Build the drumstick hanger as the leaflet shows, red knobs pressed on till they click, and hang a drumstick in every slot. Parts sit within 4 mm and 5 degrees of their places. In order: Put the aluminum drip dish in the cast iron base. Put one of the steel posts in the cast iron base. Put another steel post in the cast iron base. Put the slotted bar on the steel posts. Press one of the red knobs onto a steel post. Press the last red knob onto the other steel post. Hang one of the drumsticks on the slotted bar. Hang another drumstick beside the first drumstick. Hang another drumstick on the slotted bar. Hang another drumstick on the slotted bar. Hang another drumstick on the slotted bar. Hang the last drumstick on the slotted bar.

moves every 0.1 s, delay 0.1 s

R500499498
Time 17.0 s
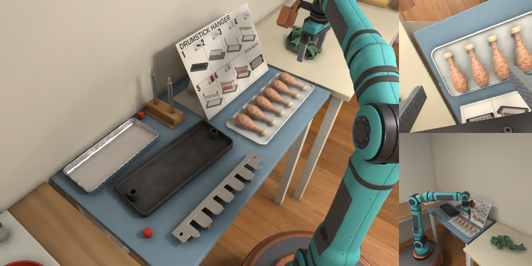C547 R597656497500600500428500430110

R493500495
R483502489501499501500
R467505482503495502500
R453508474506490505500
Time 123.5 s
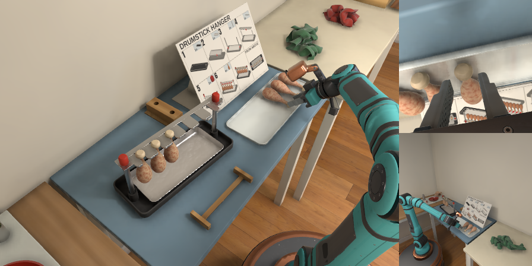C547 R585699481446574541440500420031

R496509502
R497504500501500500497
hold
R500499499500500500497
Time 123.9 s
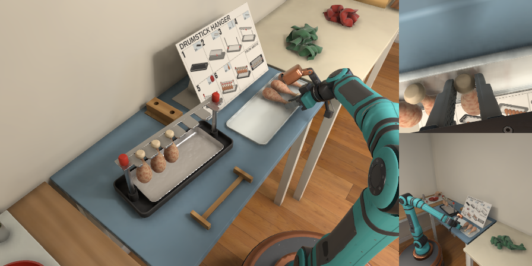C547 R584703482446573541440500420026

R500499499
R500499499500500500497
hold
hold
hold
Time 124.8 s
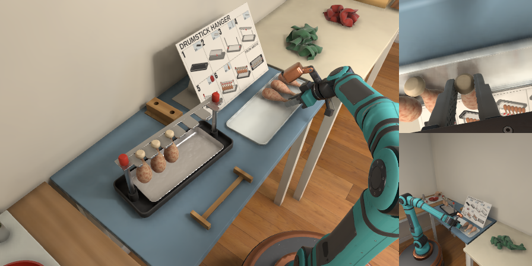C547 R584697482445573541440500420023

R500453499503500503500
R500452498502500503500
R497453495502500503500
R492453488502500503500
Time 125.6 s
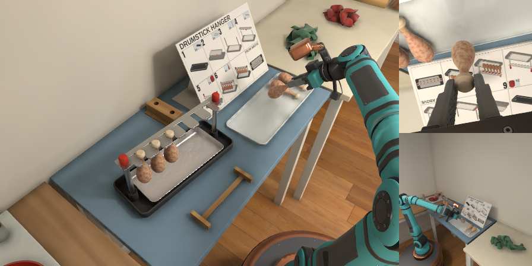C547 R574668470439562549438500421023

R458479446511502514500
R457482446512502515500
R457485446511502514500
R457488446510502512500
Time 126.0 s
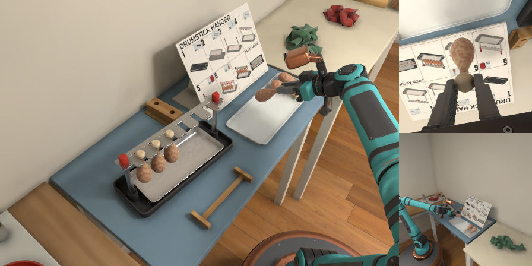C547 R562663454432547556436500423023

R458490448507502508500
R459493450504502504500
R462495455500502501500
R466497461497501498500
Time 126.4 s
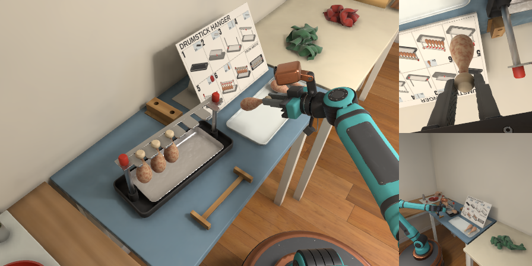C547 R548660437431540561434501425023

R469498466496501496500
R471498470495501494500
R471498472493501493500
R471498473492501492500
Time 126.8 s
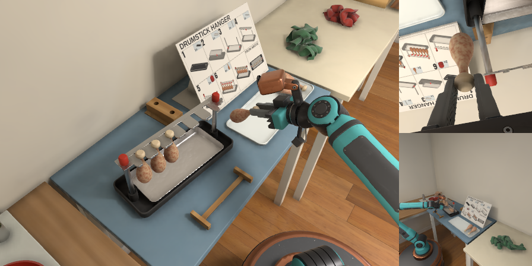C547 R538660426435547560433500426023

R471498474491501491500
R470498475491501490500
R470498475490501490500
R469497476490501490500
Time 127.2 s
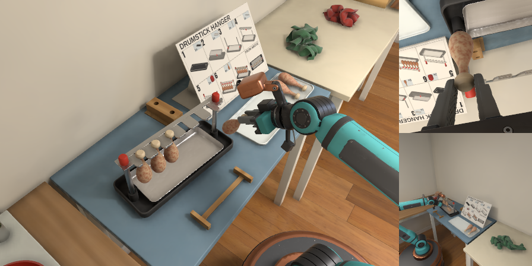C547 R528660418442560555432501427023

R467496474489501489500
R464495473489501489500
R460495471488501488500
R455494468488501489500
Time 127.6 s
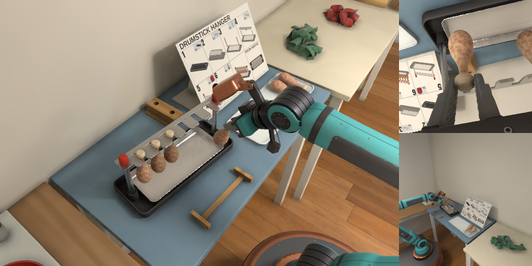C547 R517659409452573548430501428023

R453493467490501490500
R457493470493501493500
R466494477
R480496486
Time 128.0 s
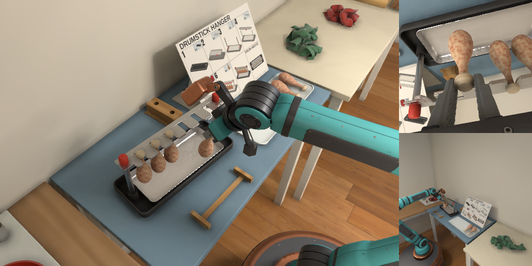C547 R502657398460582541429501429023

hold
hold
R500499499
hold
hold
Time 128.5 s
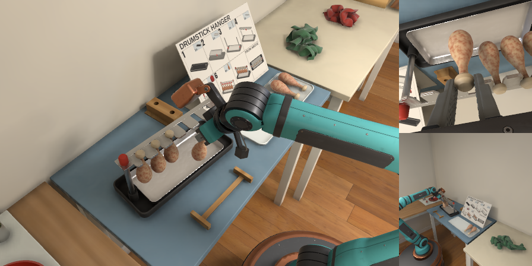C547 R500657397460582541430501429023

R496500504497499498500
R490500511494499495500
R482502518491500492500
R478502522491500491500
R477502523493500493500
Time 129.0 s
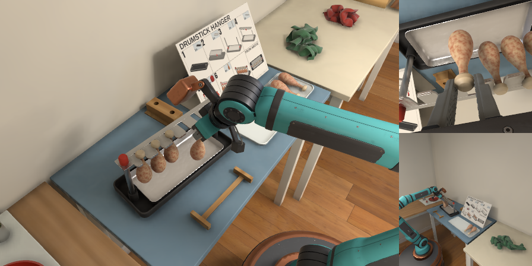C547 R496657402466588534430500429023

R479501522496500496500
R480500520
R483501518
R486503514
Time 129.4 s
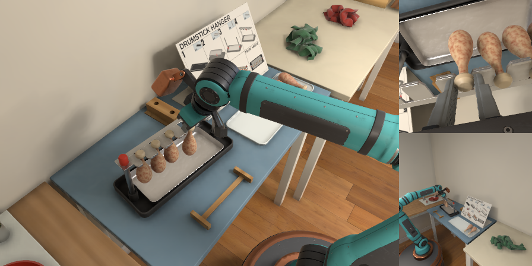C547 R489658408469590530430500429023

R490506510
R494506506
R498503503500500500512
hold
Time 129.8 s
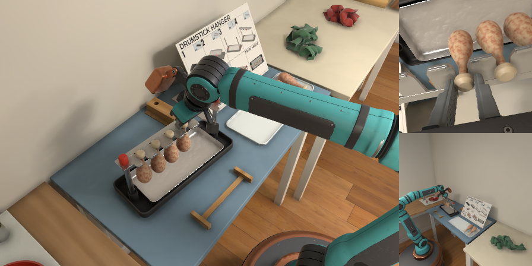C547 R486660412469590530430500429024

hold
hold
hold
hold
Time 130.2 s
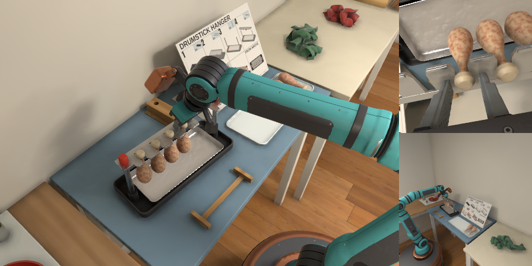C547 R486660412469590530430500429035

hold
hold
hold
hold
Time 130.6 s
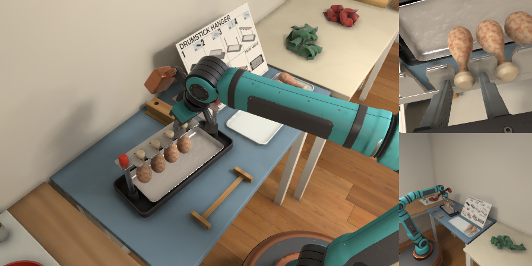C547 R486660412469590530430500429035

R504489495
R509479493
R520471494501500501500
R532471501
R545479512503499503500
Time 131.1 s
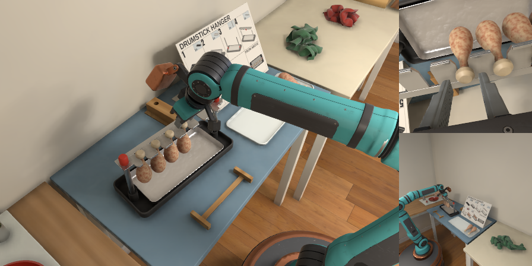C547 R489654411469590531430500429035

R553488522504499504500
R558497530506499506500
R558503533507499507500
R556507534508498507500
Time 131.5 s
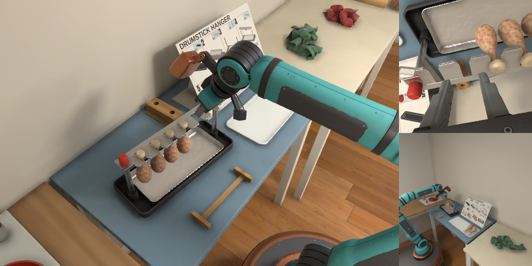C547 R506650418464587534431499428035

R554509534508498507500
R551510534508499507500
R550511534508499507500
R549512534508499507500
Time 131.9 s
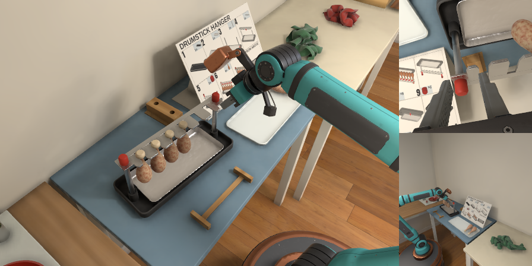C547 R525654431454579540433499426035

R549513534507499506500
R548513534506499506500
R549514534505499505500
R550515535505499504500
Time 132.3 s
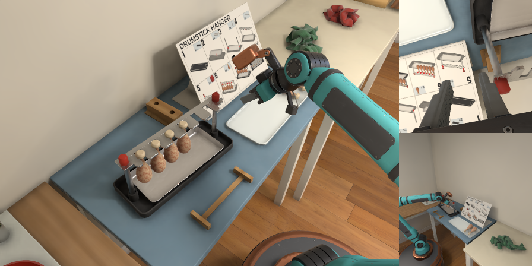C547 R539658441448573544434499425035

R551518536504499503500
R553519538503498502500
R554521539
R554522539500498500500
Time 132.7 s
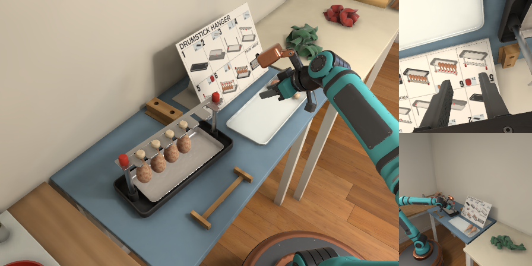C547 R556663453445569546436500423035

R554522539499499499500
R554523539499498498500
R554524539498498497500
R554525539
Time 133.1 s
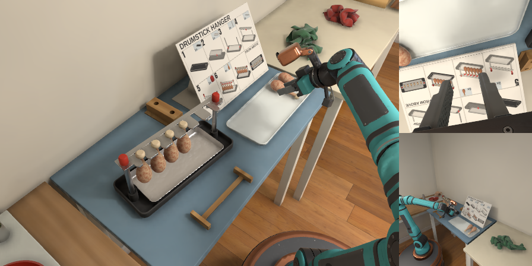C547 R575672468444570544438500422035

R552526539498499497500
R550528540498499498500
R546532540499499498500
R540535539499499499500
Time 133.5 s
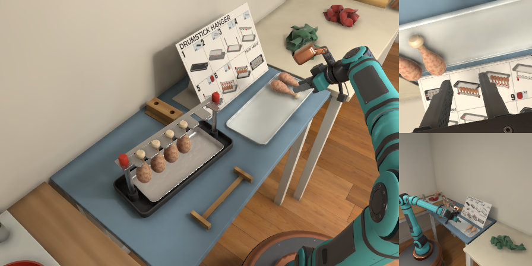C547 R590679479445572542439500421035

R527535532
R513530523
R504519512
R500509504
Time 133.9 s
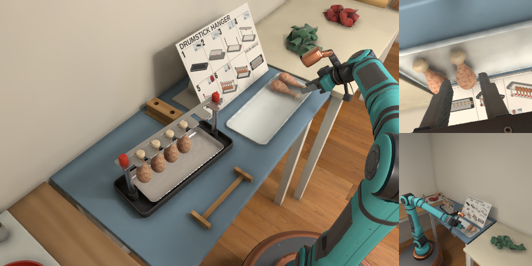C547 R598691490445573541440499420035

hold
hold
hold
R497507502
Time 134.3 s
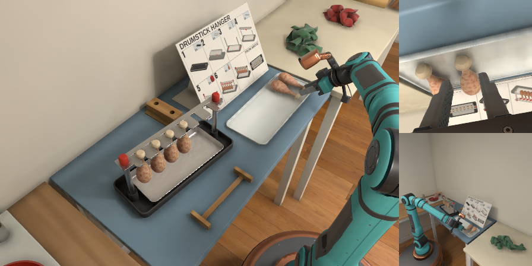C547 R598692491445573541440500420035

R493515505
R490521507
R489522507501500499497
R491519505501500499496
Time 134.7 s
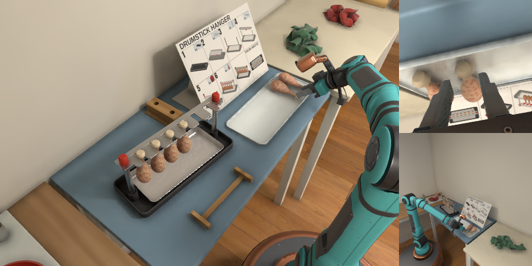C547 R596699493445573541440500420034

R492515504
R495509502500500500497
hold
R499500499500500500497
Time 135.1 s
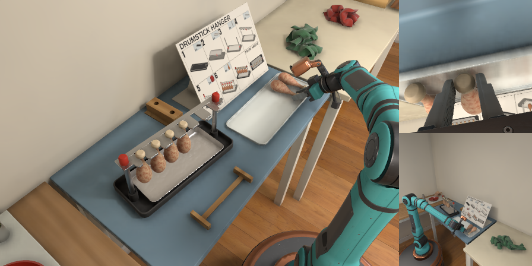C547 R594703495446573541440500420028

hold
R500499499500500500497
hold
hold
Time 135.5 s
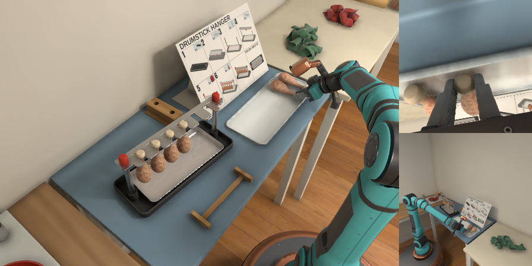C547 R594703494446573541440500420024

R500487499501500501500
R500475499
R500462499502500502500
R500456498502500502500
R500453499502500502500
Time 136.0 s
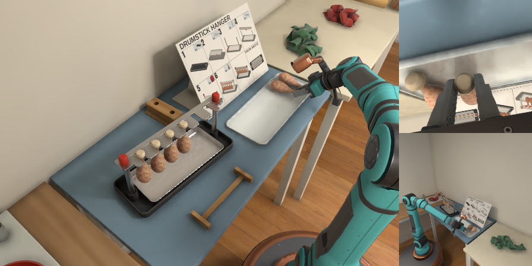C547 R593695495445572542440500420024

R499452498502500502500
R496451494502500502500
R491452487502501503500
R480454474504501505500
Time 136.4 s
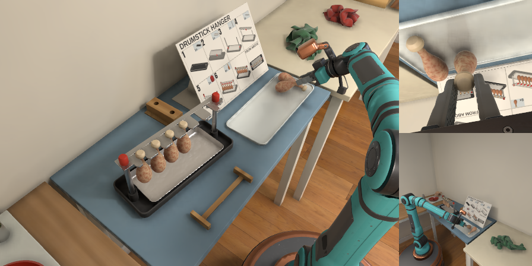C547 R593680494443570543440500420024

R469459463506502507500
R460466454509502510500
R456471450510502513500
R455476448512502515500
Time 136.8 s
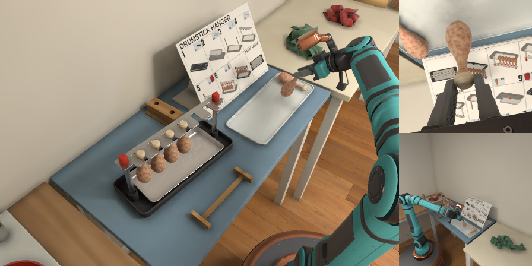C547 R583667482439562549438501422024

R454479447512502515500
R454482446511502514500
R455484446510502512500
R455487446506502508500
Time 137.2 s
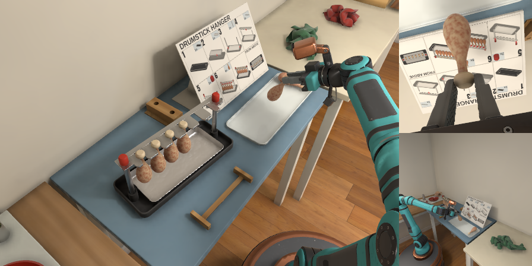C547 R566660463431542558436500424024

R456490446503502503500
R457493449498502498500
R460496451495502495500
R463498456493502492500
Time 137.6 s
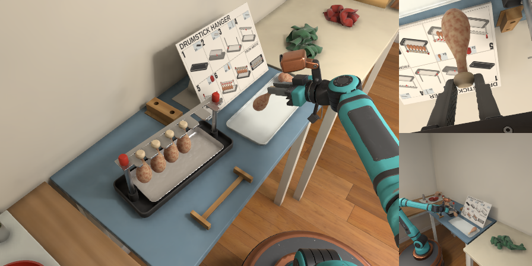C547 R553658447432541561434500425024

R466498461491501491500
R468498465490501490500
R469499468489501489500
R470499470489501488500
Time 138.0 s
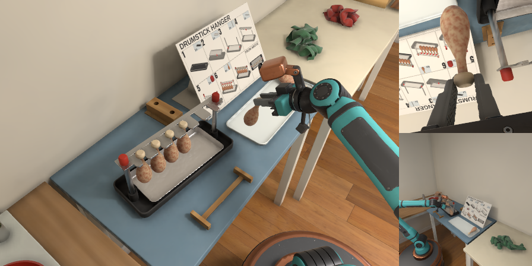C547 R540658433439556556432500427024

R470499470489501488500
R469499471489501488500
R468498471489501488500
R466498471489501488500
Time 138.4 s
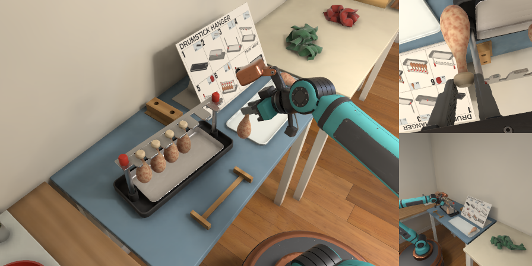C547 R531658424448569550431500428024

R463498470489501489500
R460497468489501490500
R460497468491501492500
R463496471
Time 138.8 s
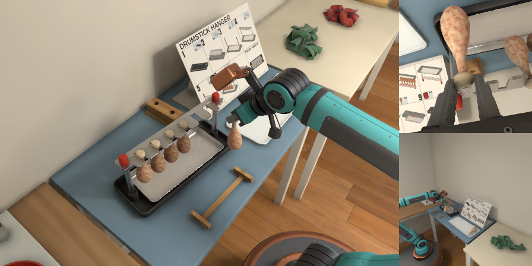C547 R519657414458580542430501429024

R471497478497500497500
R483498487
hold
hold
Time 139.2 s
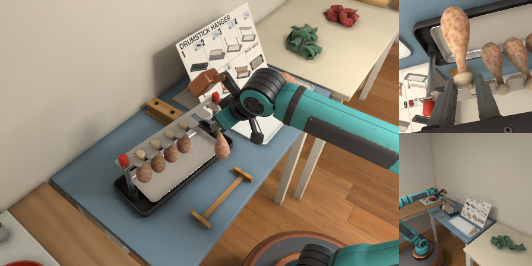C547 R510657407462583540429501429024

hold
hold
R494499505503500504500
R488498512507500508500
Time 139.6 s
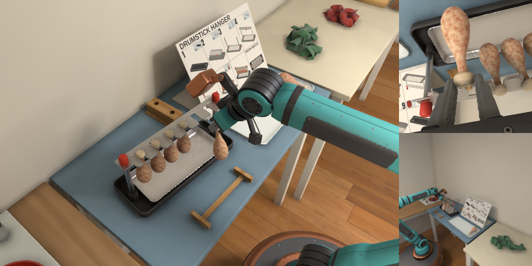C547 R509657407461583540430501429024

R481498519510500512500
R478498522512500513500
R478500522
R479500521505500505500
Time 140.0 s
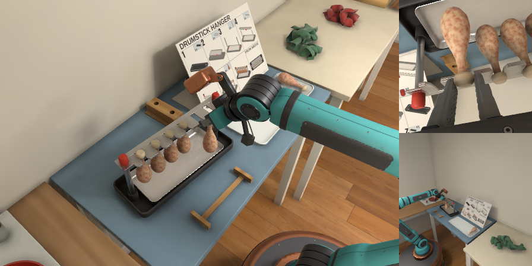C547 R502657415450572549430500429024

R480501520
R482502518
R486505514
R490506510
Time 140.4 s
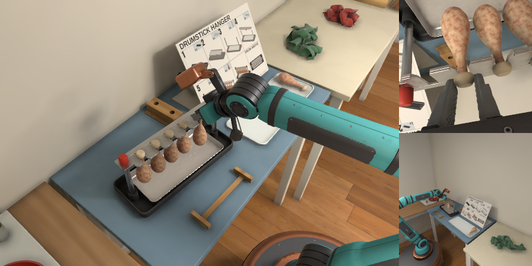C547 R496657420450571549430500429024

R495505505
R498502502501500500511
hold
hold
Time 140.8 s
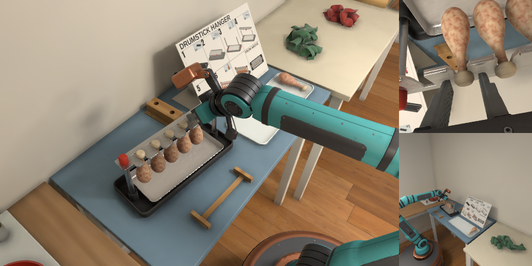C547 R495659422450571550430500429035

hold
hold
hold
R505489496
R510478493
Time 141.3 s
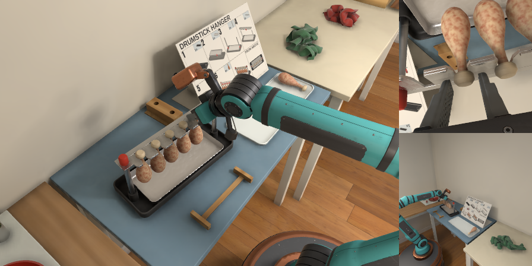C547 R495659421450571550430500429035

R521471495
R532471501
R543480512500499501500
R551489521
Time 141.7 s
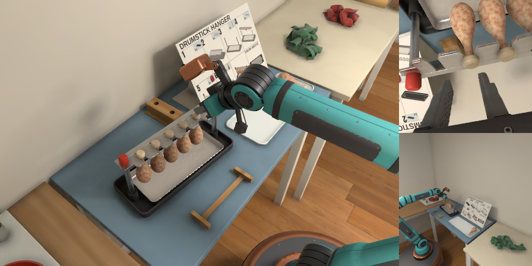C547 R503650422450571550430500429035

R555498527500498500500
R554503530
R552507532
R551509533500499500500
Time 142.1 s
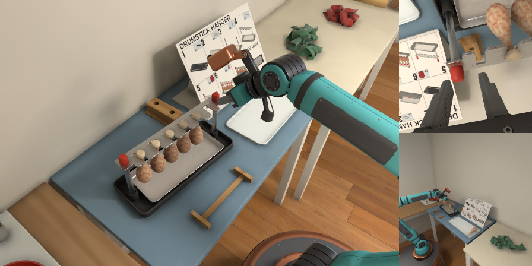C547 R521650431448571548432499427035

R551511534
R551513535500499500500
R552514535500499499500
R553515537500498499500
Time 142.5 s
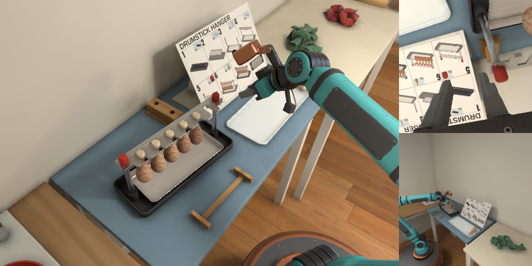C547 R540655444447570547433499426035

R555516538
R555518540500498499500
R556519540
R555520540500498499500
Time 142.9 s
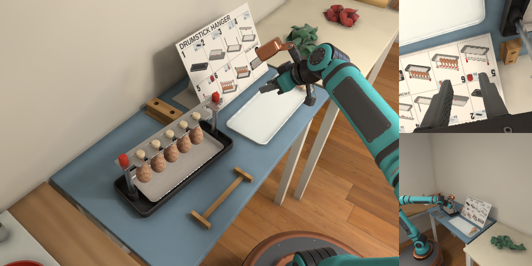C547 R557660457446571546435499424035

R555520541
R554521541500499499500
R554521541500499499500
R554522540499498499500
